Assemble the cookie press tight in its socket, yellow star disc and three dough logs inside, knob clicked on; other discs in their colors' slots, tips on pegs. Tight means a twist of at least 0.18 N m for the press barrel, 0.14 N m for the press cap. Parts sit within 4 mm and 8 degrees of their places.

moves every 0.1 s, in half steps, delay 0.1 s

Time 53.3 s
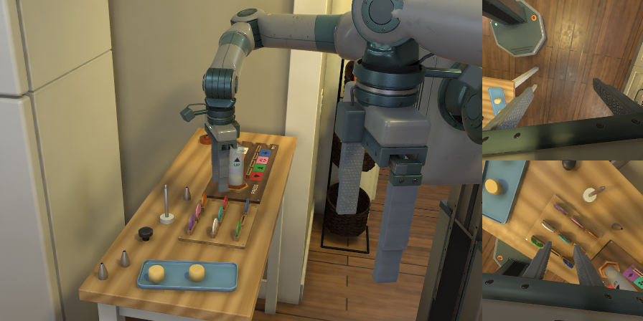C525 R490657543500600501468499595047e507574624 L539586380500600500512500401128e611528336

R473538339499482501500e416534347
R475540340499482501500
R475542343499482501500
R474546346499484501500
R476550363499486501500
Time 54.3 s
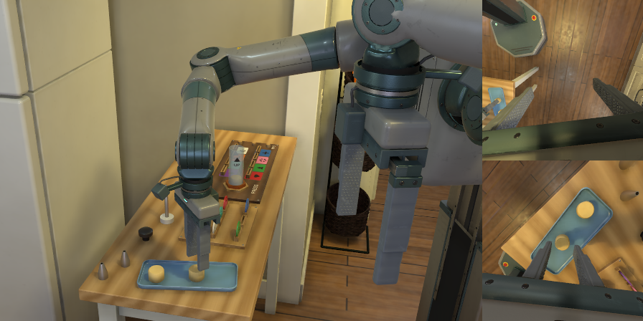C525 R481675490500600501450499587047e486589573 L539586380500600500512500401128e611528336

hold
hold
hold
hold
R501498504
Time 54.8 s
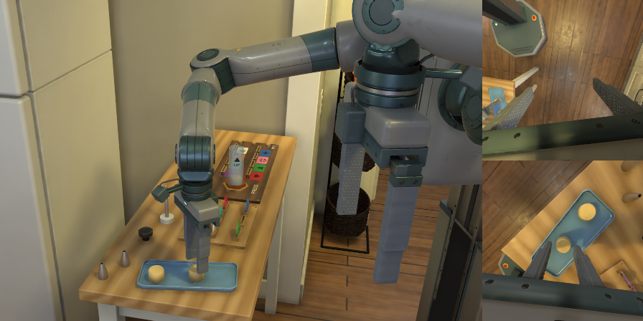C525 R481676490500600501450499587047e486589572 L539586380500600500512500401128e611528336

hold
R501498504
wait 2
R501506504
R501518504497500500500
R501530504e504514502
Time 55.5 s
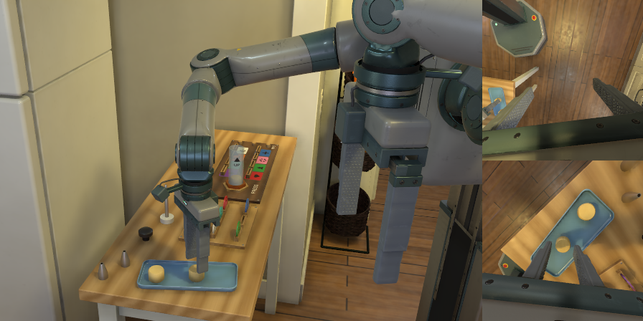C525 R481676490500600500450500587047e486590573 L539586380500600500512500401128e611528336

R500536503
R499528501
R501516501500498500497
hold
hold
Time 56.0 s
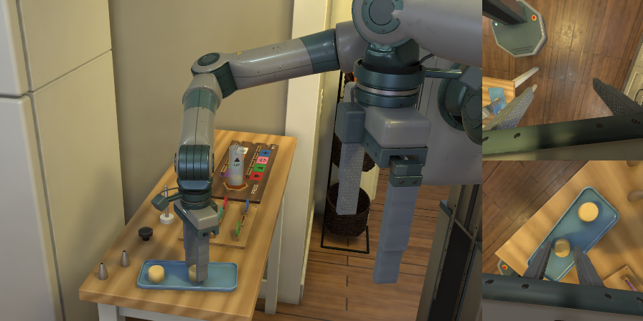C525 R480682490500600500450500586044e487592573 L539586380500600500512500401128e611528336

R501498501500500500497
hold
R501498501500500500497
hold
R503498503500500500497
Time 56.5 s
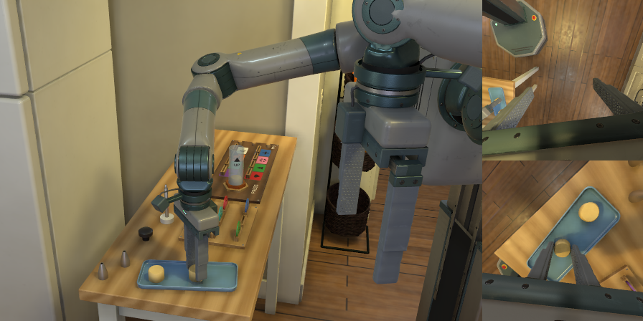C525 R480682490500600500449500586038e487592572 L539586380500600500512500401128e611528336

hold
R501498501500500500497
R501498501
hold
R501498501499500501497
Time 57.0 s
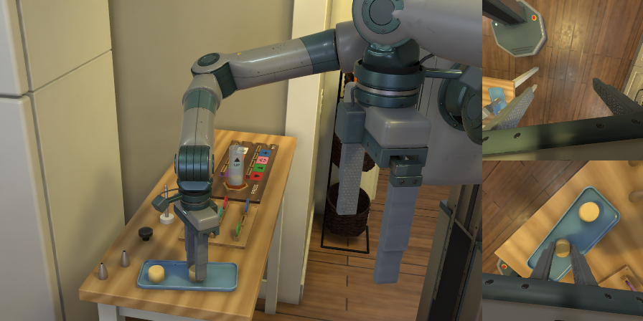C525 R480682490500600500449500586033e487592572 L539586380500600500512500401128e611528336

hold
R501496504
R502478509500500500497
R505456517
R511438552
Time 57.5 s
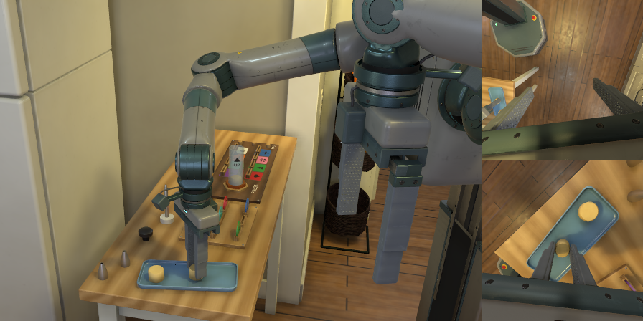C525 R481679491500600499449501586030e487591574 L539586380500600500512500401128e611528336

R518430592
R524432629
R529438649e536450642
R532444659e550450651
R534448660e561452649
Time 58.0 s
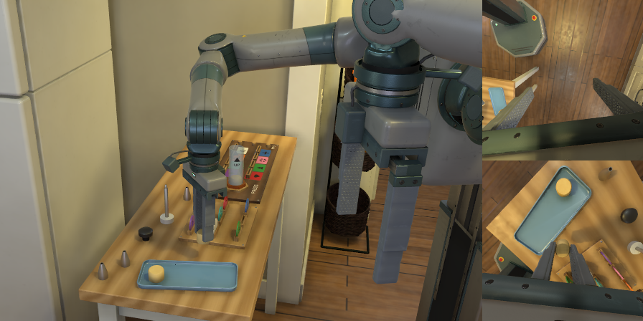C525 R484668511499600499449500586030e490584591 L539586380500600500512500401128e611528336

R534448660e574454648
R532450662e587454648
R534450663
R535450665
R534450663
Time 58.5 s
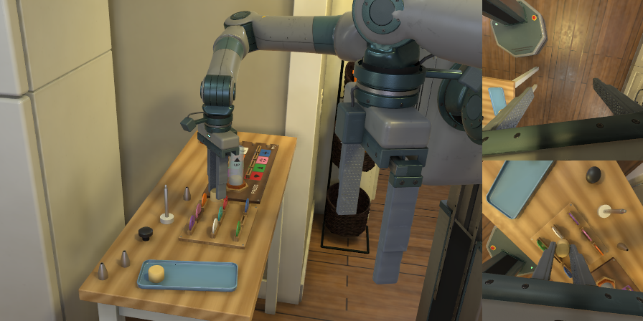C525 R491657546499600499449501586030e510573628 L539586380500600500512500401128e611529336

R534450663
R532450662e643464611
R532452662e649468600
R534456660e652468589
R533464656
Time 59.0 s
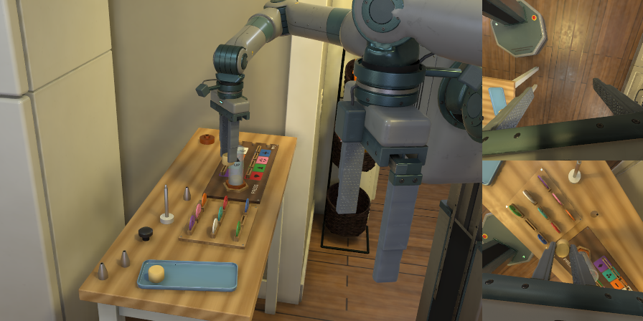C525 R496648575500600499449501586030e533567647 L539586380500600500512500401128e611528336

R530480632
R523498603
R515506565
hold
hold
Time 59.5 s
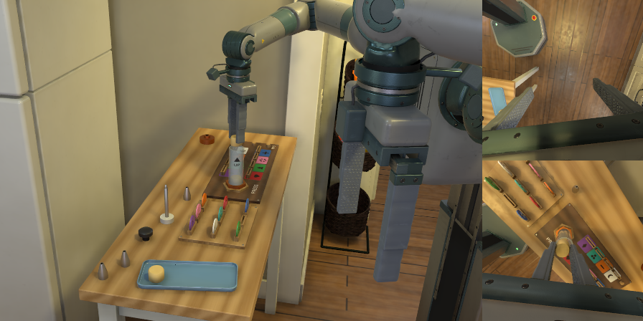C525 R501646598500600499449501586030e558565659 L539586381500600500512500401128e611528336

hold
hold
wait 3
R501500499
R502500496
hold
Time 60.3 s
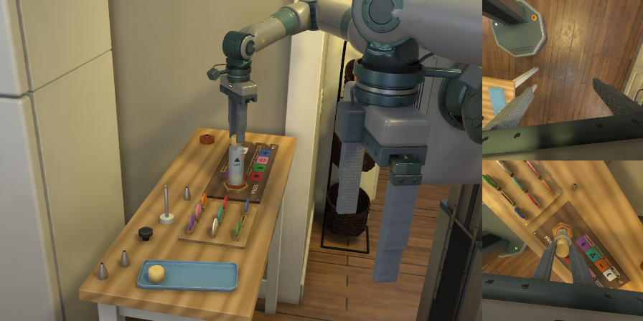C525 R501646598500600500449500586030e558565659 L539586380500600500512500401128e611528336

hold
hold
hold
R501506501
R503514503
R503526503
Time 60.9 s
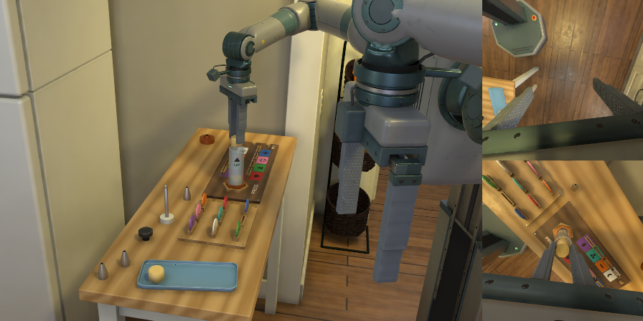C525 R501647598500600500449500586030e558565659 L539586380500600500512500401128e611528336

R503532503
R501526501
hold
R503504500
hold
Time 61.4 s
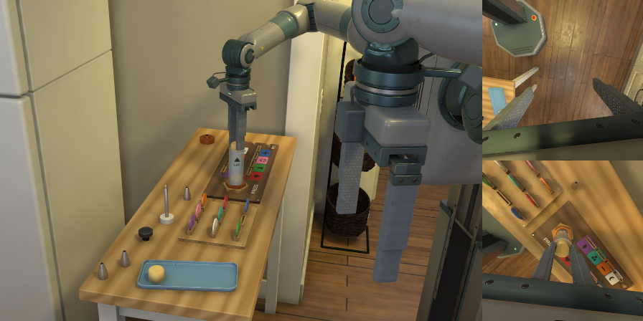C525 R501652598500600500449500586030e557566659 L539586380500600500512500401128e611528336

hold
hold
R501498499500502500517
hold
hold
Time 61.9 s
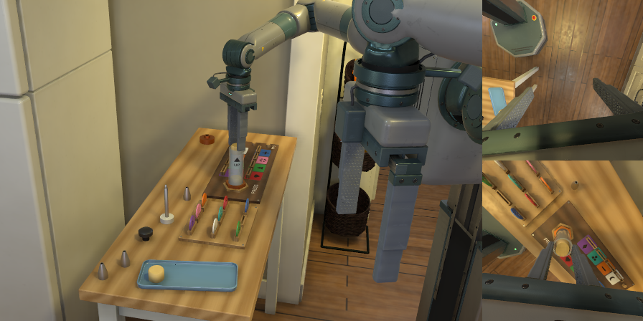C525 R501652598500600500450500586047e557566659 L539586380500600500512500401128e611528336

R501498501
R501496501
R500480497
R497466484500498500500
R483466448500496500500
R468480410500494500500
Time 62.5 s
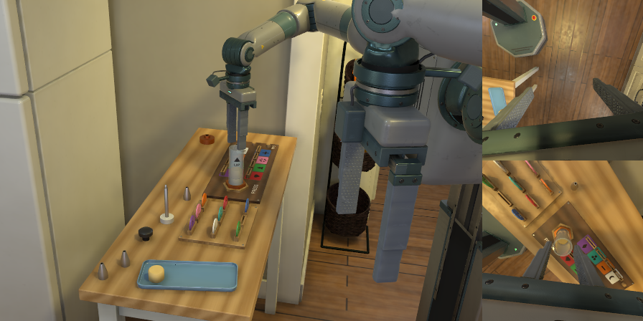C525 R500649597500600500450500586047e555565658 L539586381500600500512500401128e611528336

R453500378501494501500
R448516361500492500500e348510424
R446528353500492500500e342514408
R447532351500492500500e350516401
R447534351500492500500e356524387
